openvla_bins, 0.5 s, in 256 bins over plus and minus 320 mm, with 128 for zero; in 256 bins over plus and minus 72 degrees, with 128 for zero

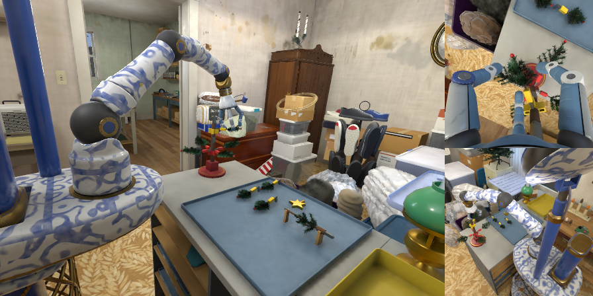R 49 -105 1046, 22 94 28, -85 32 -42, 66, tips 0 -40 146, 36 21 147, -36 21 146. Base. Camera 456, 5 -95 -29

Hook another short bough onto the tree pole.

130 120 125 129 129 128 138 128 126 128 129 129 128 127 128 128 128 128 128
